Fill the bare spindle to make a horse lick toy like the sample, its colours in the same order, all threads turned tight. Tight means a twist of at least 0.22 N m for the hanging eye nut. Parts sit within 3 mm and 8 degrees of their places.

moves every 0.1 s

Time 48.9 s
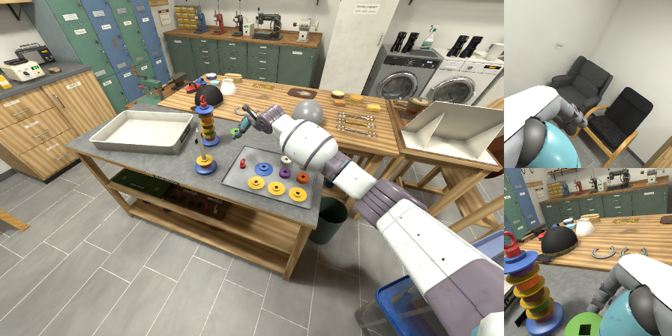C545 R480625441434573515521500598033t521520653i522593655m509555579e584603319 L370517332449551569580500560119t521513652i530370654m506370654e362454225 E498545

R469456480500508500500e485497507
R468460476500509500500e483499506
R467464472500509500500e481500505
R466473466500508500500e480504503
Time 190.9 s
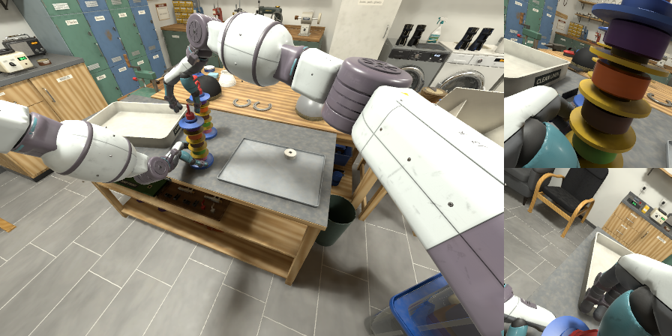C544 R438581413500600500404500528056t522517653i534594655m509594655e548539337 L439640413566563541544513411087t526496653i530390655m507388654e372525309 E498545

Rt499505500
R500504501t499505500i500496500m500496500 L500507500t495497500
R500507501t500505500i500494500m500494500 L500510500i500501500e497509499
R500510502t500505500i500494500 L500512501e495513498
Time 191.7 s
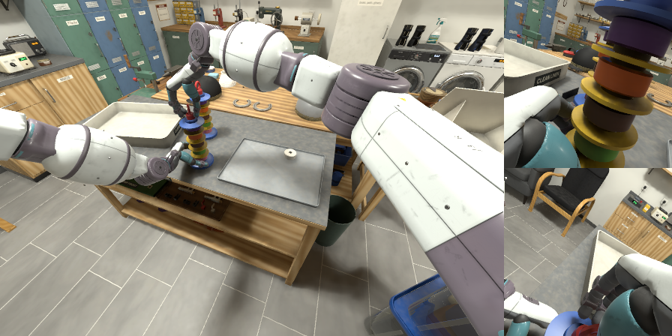C544 R439586414500600500404500528034t522528653i534583655m509583655e549542338 L439641413566563542544513411087t530496653i530390655m509388654e369529308 E498545

R500506504t500505500i500494500m500494500 L501518501
Rt500505500i500494500m500494500
Rt500499500i500493500m500494500 Lt491498500
Rt500499500i500493500m500499500
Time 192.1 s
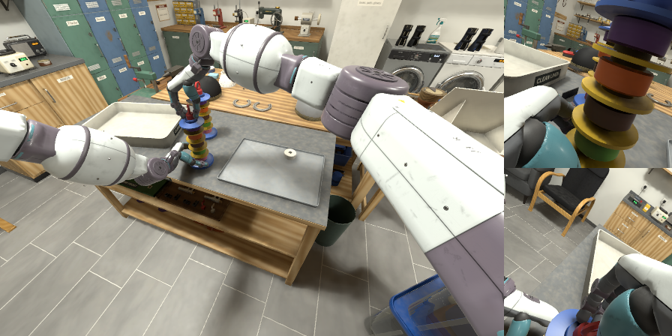C544 R439586414500600500404500528025t522531654i534576655m509577655e549543338 L439641413566562542543513411087t530496653i530390655m509388653e369530308 E498545

Rt500507498i499497498m500497498
Rt501519495i499494497m500493496
Rt502523494i498493497m499491496
Rt502521495
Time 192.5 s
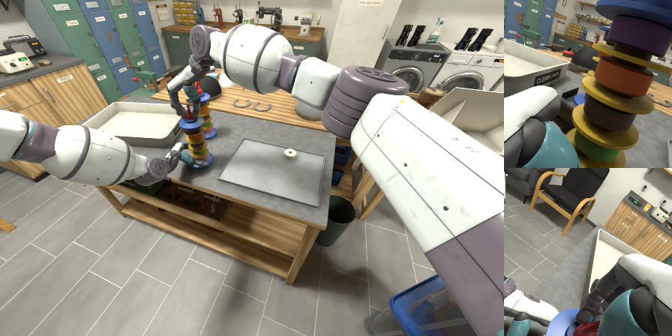C544 R439586414500600500404500528022t522533653i534574654m509576654e549543338 L439641413566562542543513411087t530496653i530390655m510388653e369530308 E498545

Ri498492497m499491496 Lt491499500
Rt502523494i498490497m500489496
Rt502525493i498489496m500488495
Rt502527492i498488496m500487495
R499502504500506500500e505494500
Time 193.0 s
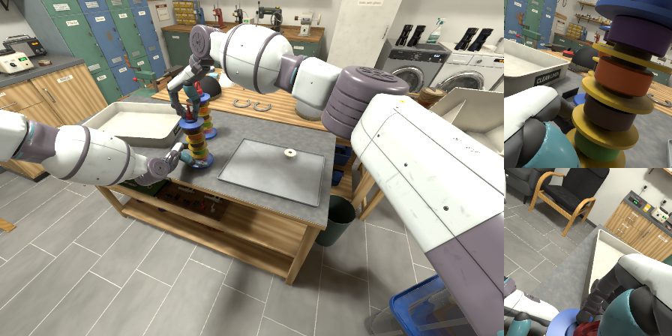C544 R439586414500600500404500527021t522533653i533574654m509576654e549543338 L439641413566562542543513411087t530496653i530390655m510388653e369530308 E498545

R499502504500517500500e513488500
R499502504500525501500t503527492e516483500
R499502504500528501500
R499502504500529500500
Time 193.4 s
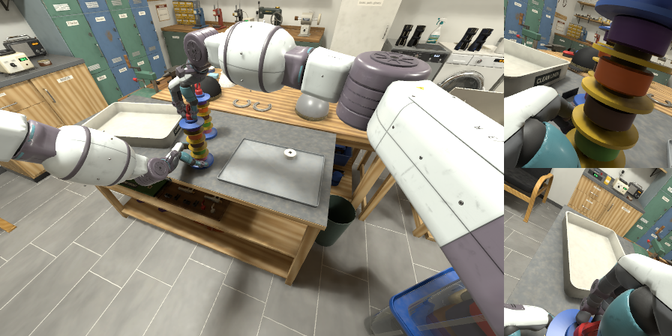C544 R439587414500600500420500560021t521533653i534574654m509576655e554537337 L439641413566562542543514411087t531496653i530390655m510388653e369530308 E498545

R499502504500529500500
R499502504500529500500e496479499
R499502503500529500500e491480499
R499502504501529500500
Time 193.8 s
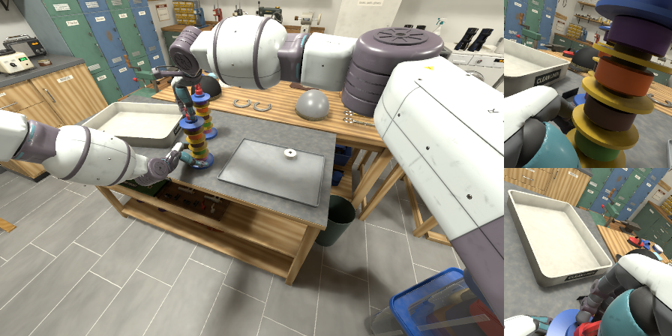C544 R439587414500600499448500585021t520534653i534574654m509577655e553529337 L439641413566562542543514411087t531496653i530390655m510388653e369530308 E498545

R499502504501529500500
R499502503500529500500e480486498
R499502503500529500500
R499501503500525499500t507526492m498485493
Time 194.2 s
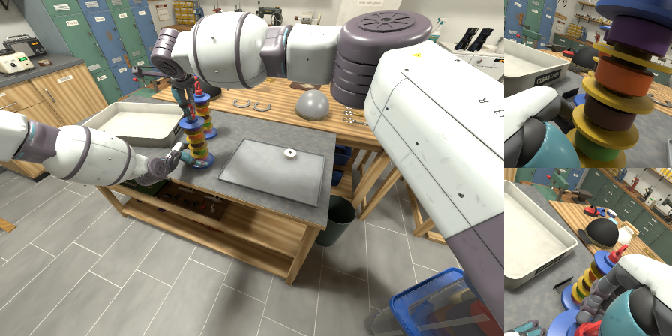C544 R439587414499600500492500600021t518534653i534574654m510578655e546524336 L439641413566562542543514411087t531496653i530390655m510388653e369530308 E498545

R499501503500518499500
R499501503500513499500
R500501503499511500500
R499501503499510500500
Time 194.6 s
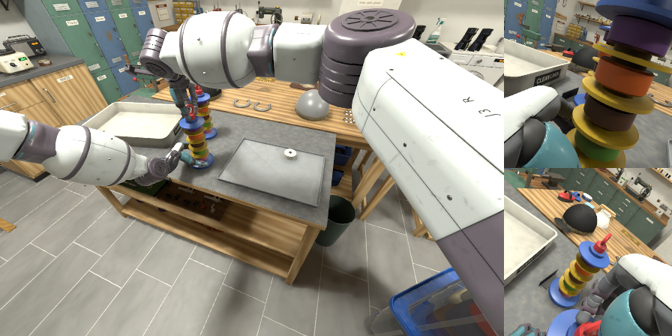C544 R439587414499600500511500599021t519534653i534574655m508577655e540524336 L439641413566562542543514411087t531496653i530390655m510388653e369530308 E498545

R499501503500510500500t508526492e488494498 L501517500
R499501503500510499500
R499501503500510499500
R499503503500499500500 L499503502500500500500
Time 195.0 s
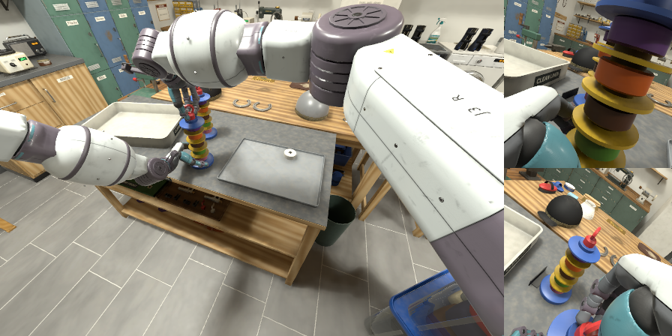C544 R439587414500600500523500597021t519534653i534574655m508577655e535522335 L439641413566562542543514411087t531496653i530390655m510388653e369530308 E498545

hold
R501502502t509526492
L501506501
hold
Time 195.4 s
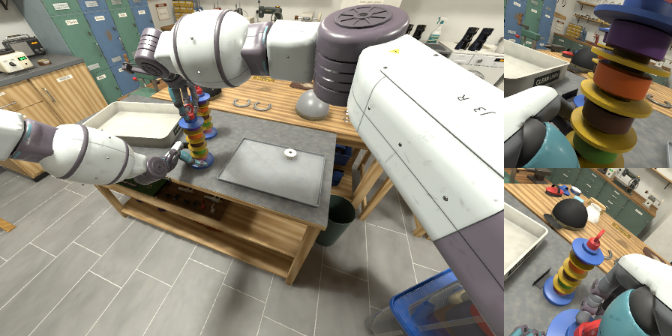C544 R439587414499600500518500598020t521534653i534574655m508576655e537522335 L439640413566562541543513411088t526497653i530390655m507388654e369529307 E498545

Rt505521494i498490496m500489495
R500502502500501500500t502508499i499496499m500496499
R500502501500502500500t500499500i500501500m499500500
R500502501500503500500m500501500
R500503501500503500500i500501500
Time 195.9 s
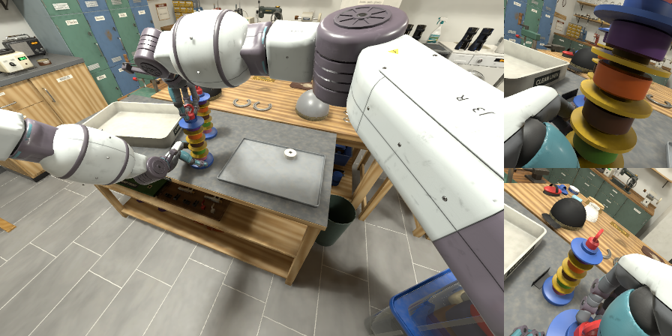C544 R439587414499600500520500598024t521532653i534575655m507578655e537522335 L439640413566562541543513411088t526497653i530390655m507388654e369529307 E498545

R500502501500503500500t501500500i500501500m500501500
R500502501499500500500t501498500i500503500m500502500
R500502501499482499500t501494500i499508500m500508500e517501502
R500503501499462499500t500491500i500513499m501512499
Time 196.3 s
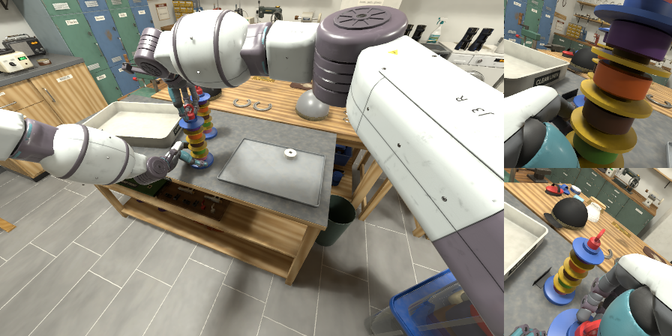C544 R439587414500600499512501599030t522530653i534579655m508581655e539523335 L439640413567562541543513411088t526497653i530390655m507388654e369529307 E498545

R501502501499455500500t500490500i500515500m501516499e542509503
R502502501499456501500i500510500m501510499e535507502
R501501501499459501500t500498500m501503500e527508501
R499501501499462501500t500501500
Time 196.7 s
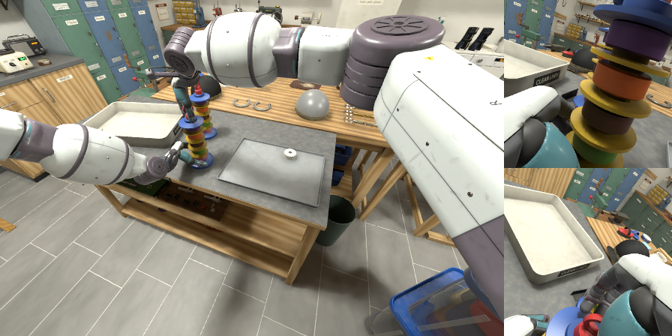C544 R439587413501600499451501587053t521521653i534593655m509595654e552526336 L439640413566562541543513411088t526497653i530390655m507388654e368529307 E498545

R499501502499465501500
R501503502499465501500m500499500
R501502502499465501500
R500502502498465501500
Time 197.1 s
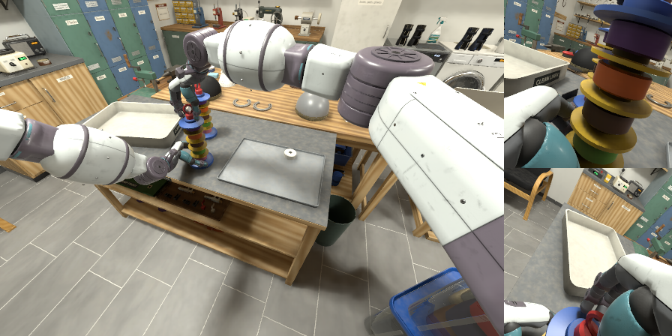C544 R439587414501600500414501551051t521522653i534593655m509594654e554536337 L439640413566562542543513411088t526497653i530390655m507388654e369529307 E498545

R499501501499472501500e483516501
R499502501499486501500
R500501501499496500500
hold
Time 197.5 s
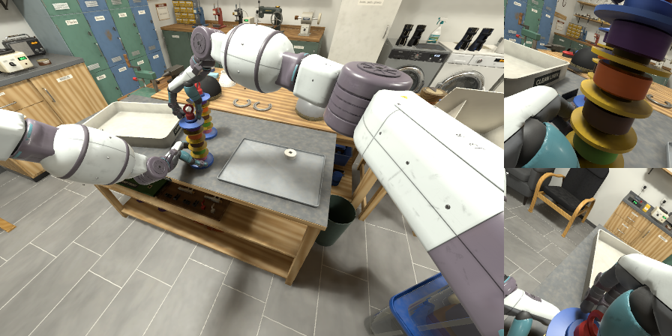C544 R439588414500600499404500527051t521522653i534593655m509594654e549541337 L439640413566562542543513411088t526497653i530390655m507388654e369529307 E498545

hold
R499499503t500503500i500497500m500497500 L500509500
R498498505501500500500t500505500i500495500m500495500 L500511500
Ri500495500 L500513500
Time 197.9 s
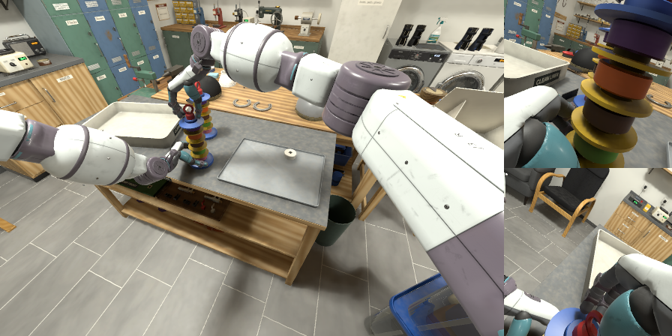C544 R439587414500600500404500527046t522525653i534591655m509591654e549541337 L439640414567562542543513411088t527497653i530390655m507388654e369530307 E498545

Rt500504500i500495500m500495500 L500515500
Rt500503500i500495500m500495500 L501517501
Rt500503500i500495500m500495500 L501518501
Rt500504500i500495500m500495500
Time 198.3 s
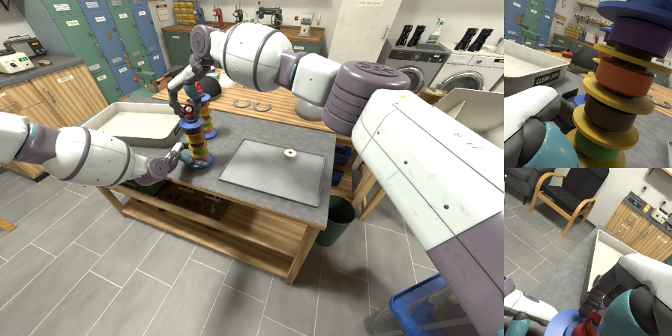C544 R439587415500600500404500527037t522528653i534585655m509586654e548541338 L439641414567562542543514411088t530497653i530390655m509387654e369531308 E498545

Rt500504500i500495500m500495500
Rt500504500i500495500m500495500 L501517501
Rt500499500i500495500m500495500
Ri500495500m500495500
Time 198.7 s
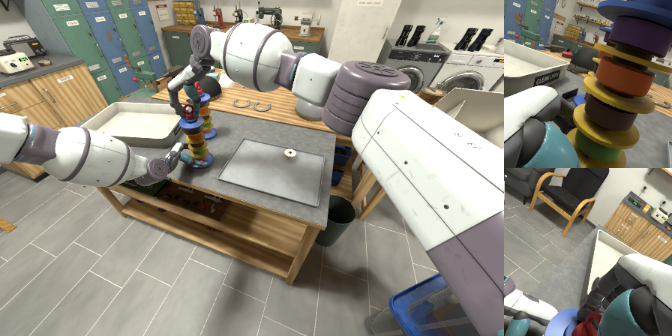C544 R439587415500600500404500527027t522531653i534578655m509579654e548541338 L438641414567562542543514411088t531497653i530390655m509387654e368531308 E498545

Ri500495500m500495500
Ri500494500m500501500
Rt500511498i499496498m499496498
Rt501521495i498492497m499492496
